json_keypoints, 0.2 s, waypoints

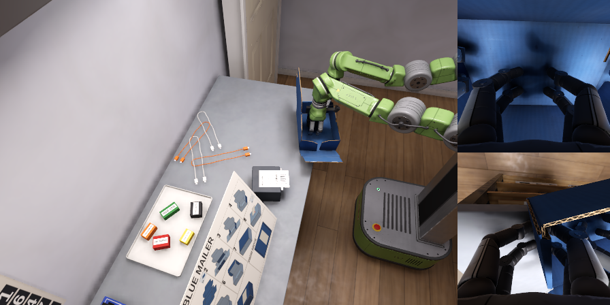R 587 -106 23, 21 21 -96, -11 98 19, 3, tips 18 -7 141, 18 12 142, -18 19 144, -18 -1 143. L 590 19 17, 3 1 -100, -25 97 0, 35, tips 19 27 146, 18 -24 145, -18 -26 146, -18 25 146. Base. Camera 579 966 1036, 27 -55 -79, -94 -32 -9
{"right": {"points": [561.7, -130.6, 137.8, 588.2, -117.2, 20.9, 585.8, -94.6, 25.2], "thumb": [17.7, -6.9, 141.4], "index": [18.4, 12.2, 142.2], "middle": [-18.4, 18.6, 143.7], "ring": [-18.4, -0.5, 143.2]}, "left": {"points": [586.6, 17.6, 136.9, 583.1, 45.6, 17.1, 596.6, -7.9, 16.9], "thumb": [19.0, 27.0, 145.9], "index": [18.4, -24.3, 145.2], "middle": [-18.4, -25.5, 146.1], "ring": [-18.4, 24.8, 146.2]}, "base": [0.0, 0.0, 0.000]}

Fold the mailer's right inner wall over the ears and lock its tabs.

{"right": {"points": [561.9, -130.6, 128.4, 586.2, -115.7, 11.5, 584.1, -96.1, 15.2], "thumb": [18.8, 6.1, 134.4], "index": [18.4, -13.8, 129.2], "middle": [-18.4, -12.4, 128.7], "ring": [-18.4, 29.5, 122.2]}, "left": {"points": [585.5, 18.7, 122.2, 584.6, 36.7, 2.3, 593.0, 3.5, 2.1], "thumb": [18.0, 17.0, 143.9], "index": [18.4, -10.3, 142.2], "middle": [-18.4, -10.5, 142.1], "ring": [-18.4, 9.8, 142.2]}}
